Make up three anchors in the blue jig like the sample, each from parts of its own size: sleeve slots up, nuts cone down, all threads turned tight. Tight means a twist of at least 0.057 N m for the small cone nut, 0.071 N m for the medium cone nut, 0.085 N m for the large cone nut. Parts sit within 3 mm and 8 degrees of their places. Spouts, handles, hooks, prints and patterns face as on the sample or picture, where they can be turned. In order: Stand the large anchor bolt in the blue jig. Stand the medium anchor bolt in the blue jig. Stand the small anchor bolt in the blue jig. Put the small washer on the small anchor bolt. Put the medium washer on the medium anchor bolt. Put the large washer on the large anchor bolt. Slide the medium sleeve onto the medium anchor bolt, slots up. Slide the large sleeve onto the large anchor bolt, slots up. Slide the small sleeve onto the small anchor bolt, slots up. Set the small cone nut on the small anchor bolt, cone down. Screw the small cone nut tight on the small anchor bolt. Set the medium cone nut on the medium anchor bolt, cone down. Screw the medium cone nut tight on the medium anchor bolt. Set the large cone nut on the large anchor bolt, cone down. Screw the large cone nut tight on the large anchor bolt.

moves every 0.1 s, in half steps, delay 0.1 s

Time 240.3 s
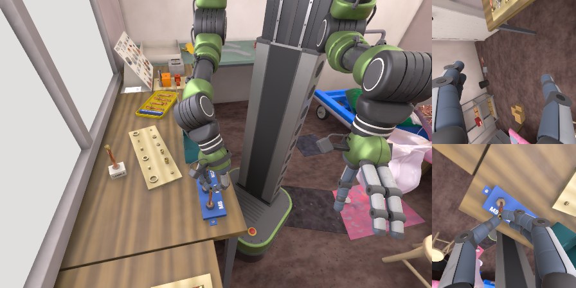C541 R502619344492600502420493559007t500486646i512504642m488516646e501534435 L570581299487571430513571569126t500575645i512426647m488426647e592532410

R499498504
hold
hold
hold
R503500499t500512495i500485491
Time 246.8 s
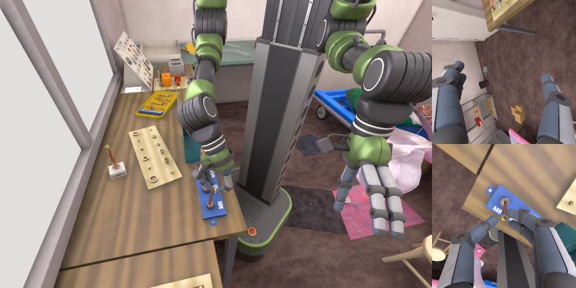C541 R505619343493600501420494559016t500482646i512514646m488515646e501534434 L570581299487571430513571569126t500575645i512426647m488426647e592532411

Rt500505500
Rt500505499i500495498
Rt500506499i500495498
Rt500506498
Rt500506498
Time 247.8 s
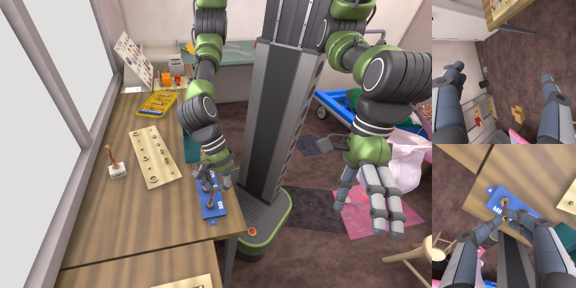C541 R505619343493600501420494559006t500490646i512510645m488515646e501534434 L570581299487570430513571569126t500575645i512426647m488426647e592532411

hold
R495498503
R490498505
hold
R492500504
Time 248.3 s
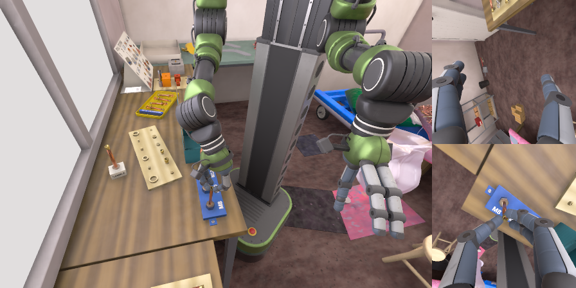C541 R504619343493600501420494559006t500490646i512511645m488515646e501534434 L570581299487571430513571569126t500575645i512426647m488426647e592532411

hold
hold
hold
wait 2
Rt500499500
R501498503i500497499
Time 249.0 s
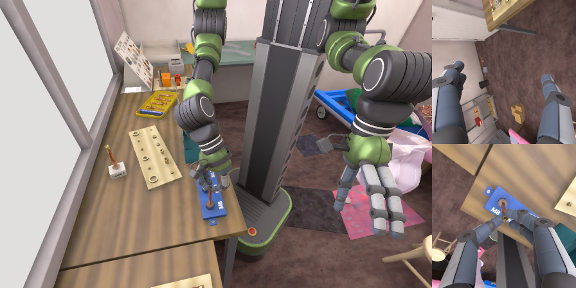C541 R503619343493600501420494559006t500490646i512511645m488515646e501534434 L570581299487571430513571569126t500575645i512426647m488426647e592532411

R501498503501500503500t500501500i500501500
Rt500500499i500502500m500502500
Rt500499499i500504500m500504500
Rt500497500m500503500
Ri500502500m500499500
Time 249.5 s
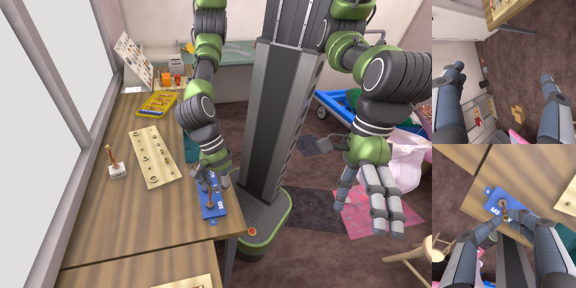C541 R503619343492600501420493559011t500488645i512513645m488518646e501534434 L570581299487571430513571569126t500575645i512426647m488426647e592532411

Rt500495500
Ri500500501
Rt500497500i500500501
Rt500499500i500501501
R501500503500496500500i500501501
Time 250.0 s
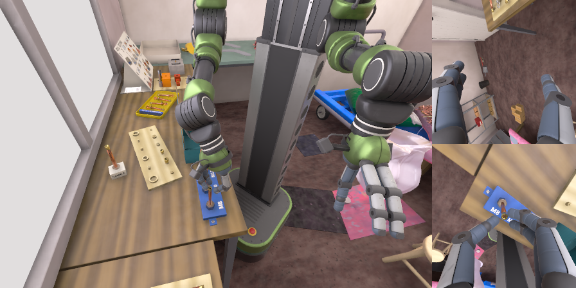C541 R503619343492600501420493559016t500483646i512515646m488516646e501534434 L570581299487570430513571569126t500575645i512426647m488426647e592532411

R501500503500476500500
R501500504500448500500
R496498505500414500500
R494498506500390500500
R494498504500376500500
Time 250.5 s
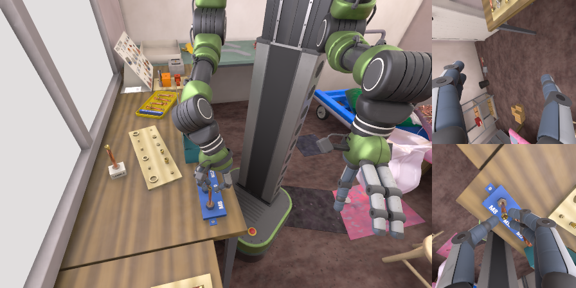C541 R503620344491600498404492527016t500483646i512516646m488516646e500533430 L570581299487571430513571569126t500575645i512426647m488426647e592532410

R494498504500370500500
R495498503501380498500
R497496503501396498500
R497496503501430498500
hold
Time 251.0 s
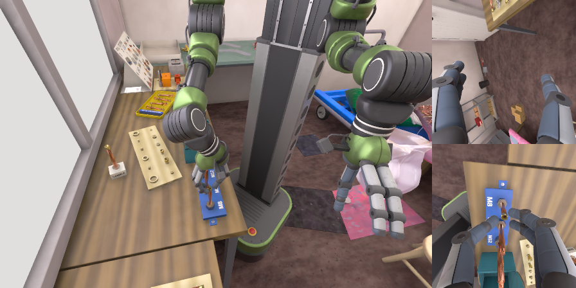C541 R502619344495600492411492454016t500483646i512516646m488516646e498529419 L570581299487571430513571569126t500575645i512426647m488426647e592532411

hold
hold
hold
R501500503
Rt500510499i500491499
Ri500482492
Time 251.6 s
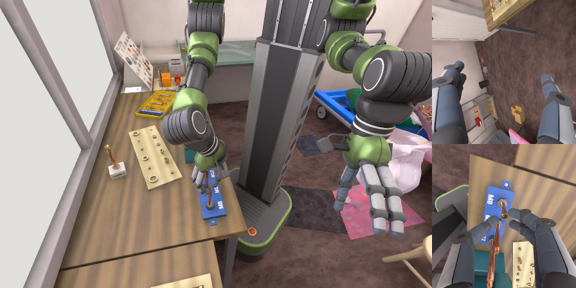C541 R502619344496600492415492448014t500484646i512515646m488516646e498528418 L570581299487571430513571569126t500575645i512426647m488426647e592532411

hold
Rt500506499i500483490
Rt500510498i500479488
Rt500515496i500479488
Rt500519493i500479487
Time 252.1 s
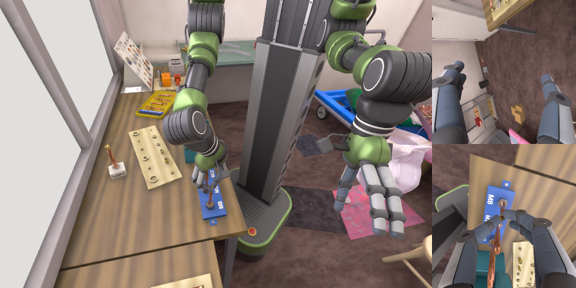C541 R502619344496600493415493449007t500487647i512506643m488516646e498528418 L570581299487570430513571569126t500575645i512426647m488426647e592532411

Rt500523489
Rt500525486
hold
hold
hold
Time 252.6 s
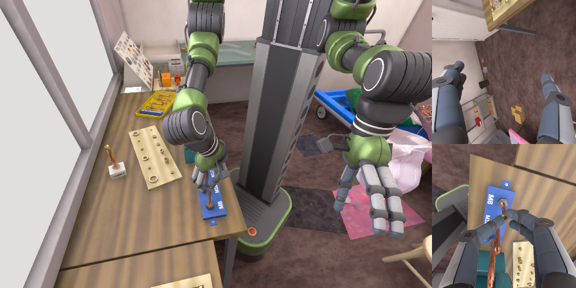C541 R502619344496600493415493449003t500493644i512511644m488516646e498528418 L570581299487571430513571569126t500575645i512426647m488426647e592532411

R501498503500510500500
R503498503500522500500
R503496503500532500500
R501498503500538500500
R502498501500540500500
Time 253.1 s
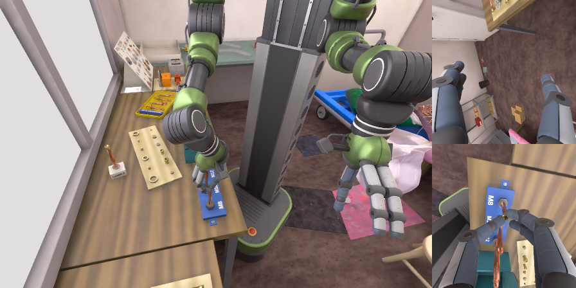C541 R502619344495600494408493460003t500493644i512511644m488516646e498529420 L570581299487571430513571569126t500575645i512426647m488426647e592532411

R502498501498540499500
R504498501498544499500
R504498501498548499500t500498501
R504498501500544500500t500497501
R503498503500536500500t500497501
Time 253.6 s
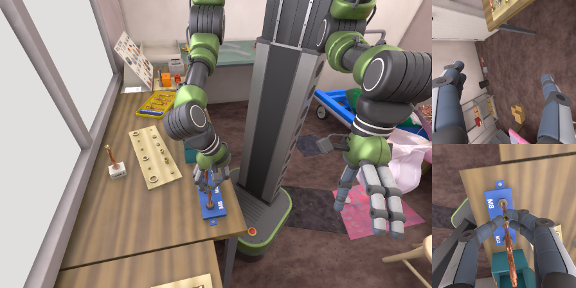C541 R502619344493600495401493488000t500490646i512499639m488516646e499531424 L570581299487571430513571569126t500575645i512426647m488426647e592532411

R501498503500528500500t500501500
R502498501498522499500t500503499
R501500503498518499500t500504499
hold
hold
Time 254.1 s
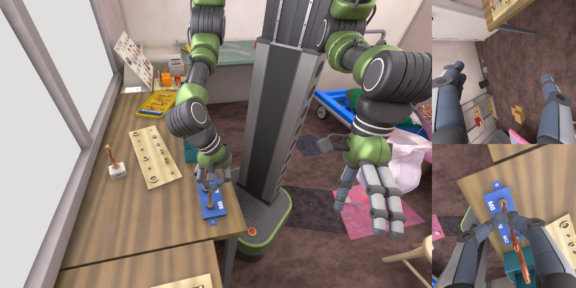C541 R503619344493600496400493504000t500488646i512493636m488516646e499532427 L570581299487571430513571569126t500575645i512426647m488426647e592532411

R499498502500502500500
hold
hold
R499492502t500499499i500503503m500497500
R501486503t500495499i500523511m500500501
R501486503
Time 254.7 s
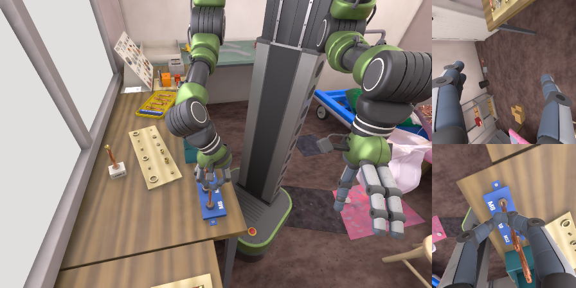C541 R503618344493600496400493505002t500486646i512495638m488515646e499532427 L570581299487571430513571569126t500575645i512426647m488426647e592532411

Ri500521509m500501500
Ri500514506
Ri500506502
Ri500502501
hold
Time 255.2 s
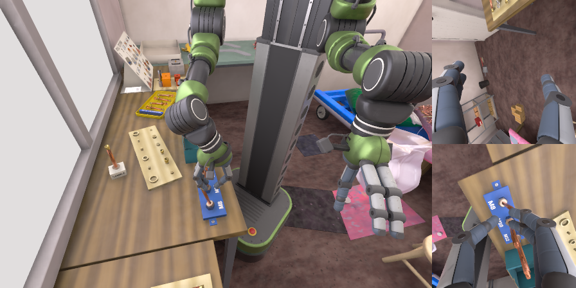C541 R503617344493600496400493505016t500483646i512517647m488515647e499532428 L570581299487571430513571569126t500575645i512426647m488426647e592532411

Ri500499500
hold
hold
hold
hold
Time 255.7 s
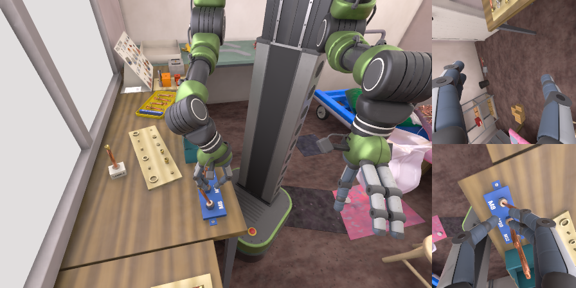C541 R503617344493600496400493505016t500483646i512516647m488516647e499532428 L570581299487570430513571569126t500575645i512426647m488426647e592532411

hold
hold
hold
hold
hold
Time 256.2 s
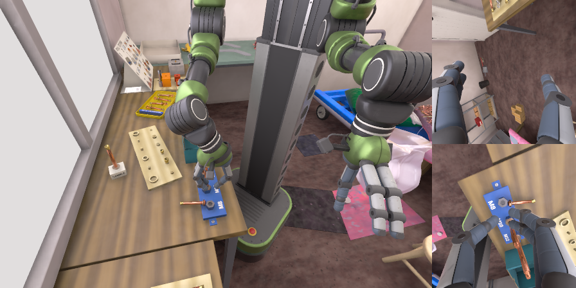C541 R503617344493600496400493505016t500483646i512516647m488516647e499532428 L570581299487571430513571569126t500575645i512426647m488426647e592532411

hold
hold
hold
hold
R495494503500494500500t500495500i500504500m500505500
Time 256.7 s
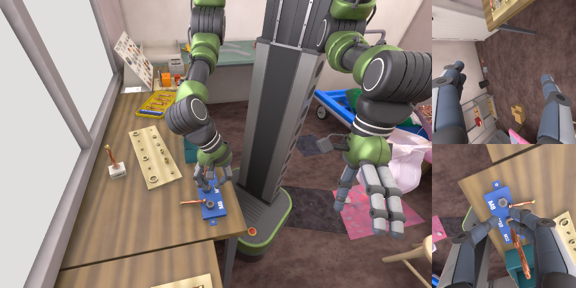C541 R503617344493600496400493505016t500483646i512516647m488516647e499532428 L570581299487571430513571569126t500575645i512426647m488426647e592532411

R490490505500486500500t500493500i500507500m500507500
R475490506500468500500m500507500
R459496510500448500500
R443502513500426500500
R432506515501412498500
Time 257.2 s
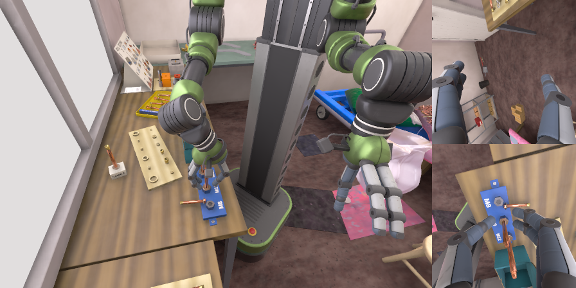C541 R497617345494600494402493481030t500476646i512523647m488523647e498531425 L570580299487570430513571569126t500575645i512426647m488426647e592532411

R425508515503402499500
R425508515503400499500
R430506515503406499500
R438506515503416499500
R454508512502436501500
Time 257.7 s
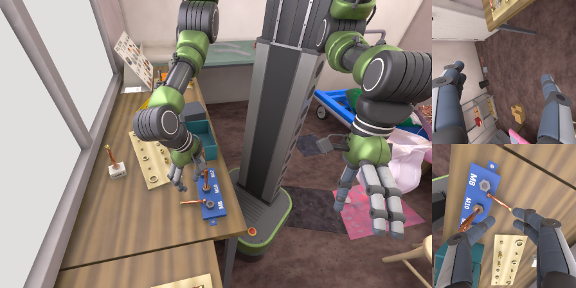C541 R484618347499600493431494427030t500476646i512523647m488523647e492527415 L570581299487571430513571569126t500575645i512426647m488426647e592532411

R469512511502456501500
hold
R492506504500488500500
hold
hold
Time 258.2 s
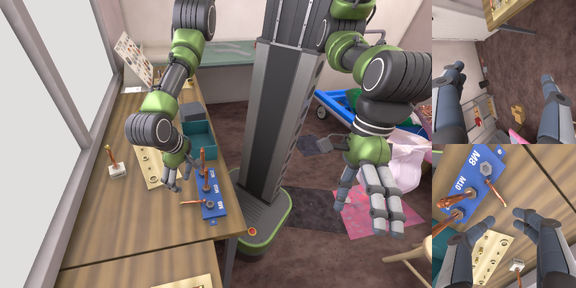C541 R480620348500600493447494415030t500476646i512523647m488523647e491525411 L570581299487570430513571569126t500575645i512426647m488426647e592532411

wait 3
R501508503e500510500 L501508503e501510498
R501524503e500526500 L501524503e501526498
R501544503e499542497 L501544503e501544498
R499560502e498550493 L499560502e501554498
R499566502e497552491 L499566502e501558498
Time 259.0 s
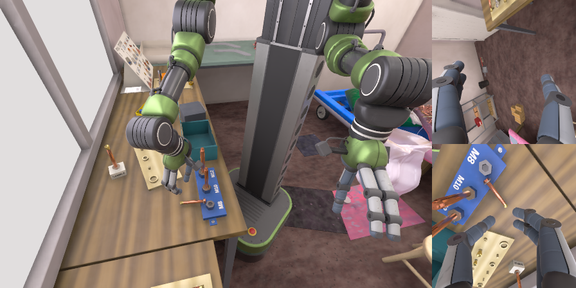C541 R480624348500600493447494415030t500476646i512523647m488523647e491529411 L570585299487571430513571569126t500575645i512426647m488426647e592537411

R499564502e498554493 L499564502e501558498
R500558500e499556497 L501558503e500558500
R500546500e502562507 L501546503e501560498
L501528503
R501514503
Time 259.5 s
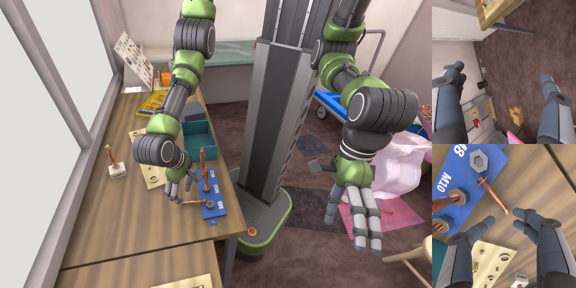C541 R479636348500600493447494415030t500476646i512523647m488523647e491540411 L570596299487571430513571569126t500575645i512426647m488426647e592548411

hold
hold
hold
hold
hold
R499504502e500508500 L499506502e500508500
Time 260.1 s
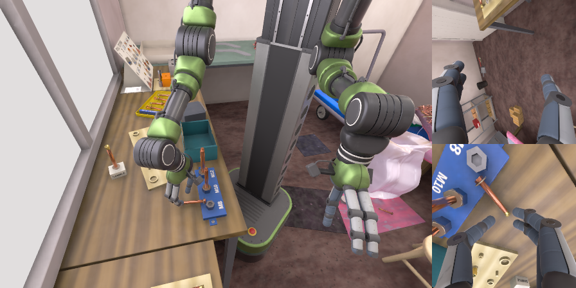C541 R480637348500600493447494415030t500476646i512523647m488523647e491541411 L570597299487571430513571569126t500575645i512426647m488426647e592549411

R499512502e500514500 L499512502e500514500
R501514503e500518500 L501516503e500518500
R501510503
hold
hold
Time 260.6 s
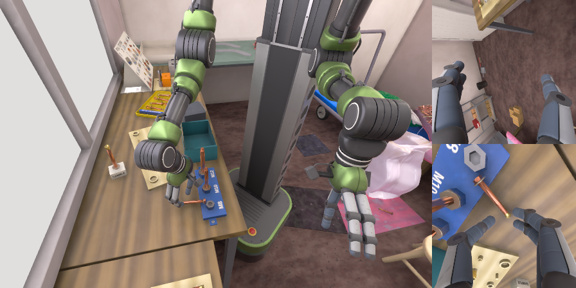C541 R480639348500600493447494415030t500476646i512523647m488523647e491544411 L570600299487570430513571569126t500575645i512426647m488426647e592551411

hold
R499502502
R499506502502498501500
R500510500503498499500
R500514500504496499500
R500514500505496497500 L499500502
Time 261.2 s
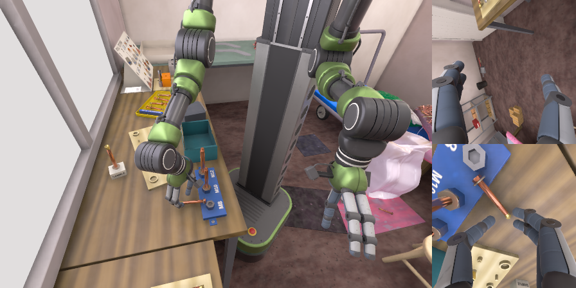C541 R480641348501600494448496415030t500476646i512523647m488523647e490542409 L570600299487570430513571569126t500575645i512426647m488426647e592551411

R500514500
R501514503
R501514503
R501514503
R499512502
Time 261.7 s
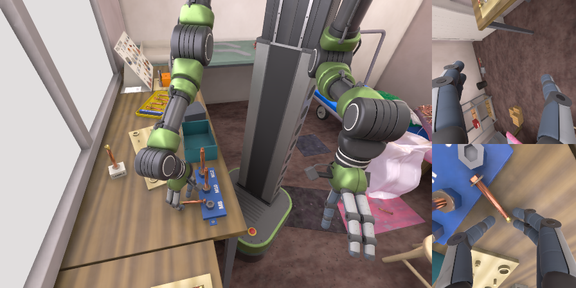C541 R480644348501600496449498414030t500476646i512523647m488523647e489539404 L570600299487570430513571569126t500575645i512426647m488426647e592551411

hold
R499498502
hold
hold
hold
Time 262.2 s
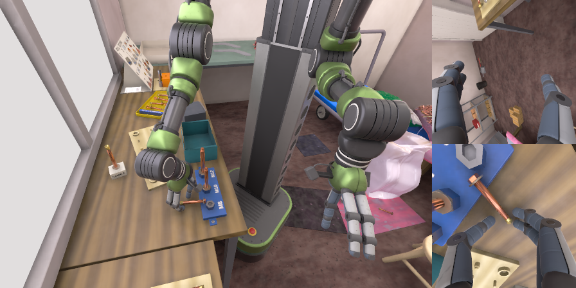C541 R480644348501600496449498414030t500476645i512523647m488523647e488538403 L570600299487571430513571569126t500575645i512426647m488426647e592551411

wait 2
Rt500503500i500497500
Rt500503501i500494498
hold
Rt500503501i500494498
Rt500503501i500495499
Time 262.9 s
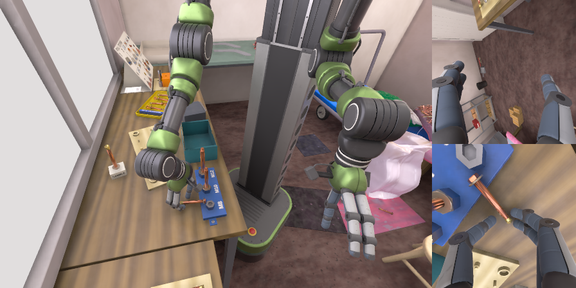C541 R480644348501600496449498414025t500478646i512518646m488523647e488538403 L570600299487570430513571569126t500575645i512426647m488426647e592551411

hold
Rt500503501i500496499
Rt500503501i500496500
Rt500504500i500496499
Ri500496499
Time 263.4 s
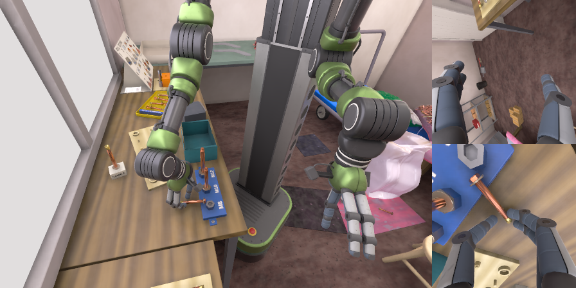C541 R480644348502600497449498414021t500480648i512512645m488523647e488538403 L570600299487570430513571569126t500575645i512426647m488426647e592551411

Ri500496499
Ri500496499
Ri500496499
Ri500496499
Ri500496499
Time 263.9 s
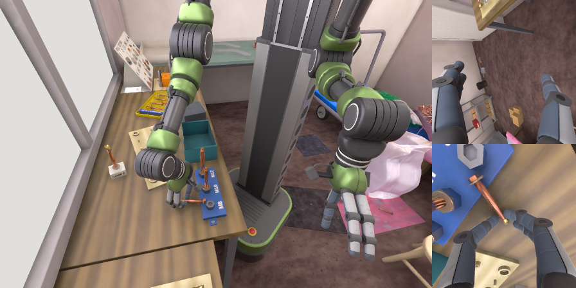C541 R480644348502600497449498414016t500482647i512507643m488523647e488538403 L570600299487570430513571569126t500575645i512426647m488426647e592551411

Ri500496499
Ri500496499
Ri500496499
Ri500496499
Ri500496498
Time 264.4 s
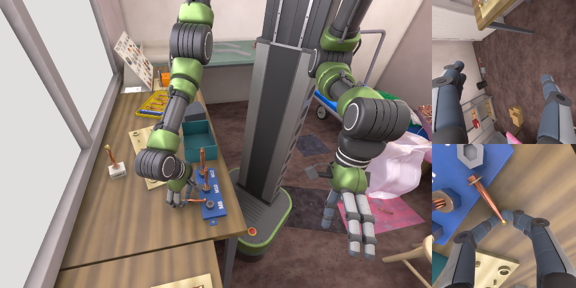C541 R480644348502600497449498414014t500482647i512503643m488523647e488538403 L570600299487570430513571569126t500575645i512426647m488426647e592551411

Ri500495498
Ri500495497
hold
Ri500495498
Ri500496498
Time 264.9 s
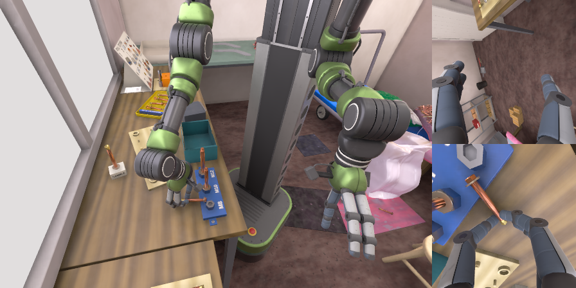C541 R480644348502600497449498414013t500482648i512501641m488523647e488538403 L570600299487570430513571569126t500575645i512426647m488426647e592551411

Rt500501500i500497499
R501500503i500499500
R501498503t500499500i500501500m500501500
Rt500497500i500503500m500503500
R503498503499500502500t500496500i500504500m500504500
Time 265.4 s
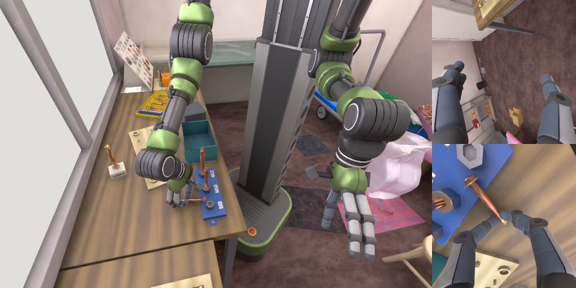C541 R480644348501600497449498414014t500481648i512502642m488523647e489539404 L570600299487571430513571569126t500575645i512426647m488426647e592551411

R507498504500502506500t500493499i500509501m500506500
R512498508501504509500t500488498i500520503m500511500
R518498510504508514500t500491498i500520504m500508500
R522496509505510516500t500495499i500517503m500503500
R522496509505510516500t500500499i500510502m500498500
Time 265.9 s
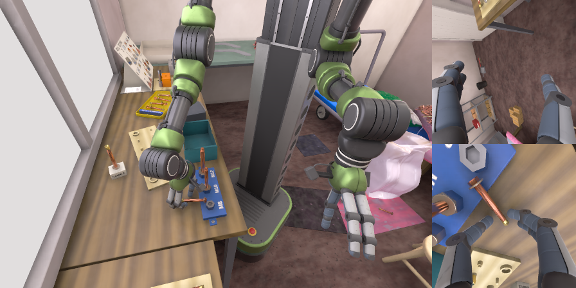C541 R481644349496600498447496415040t500470646i512520645m488533647e491541406 L570600299487570430513571569126t500575645i512426647m488426647e592551411

R518496508504508512500m500495500
Rm500495500
R505498504501502504500
Ri500501500
hold
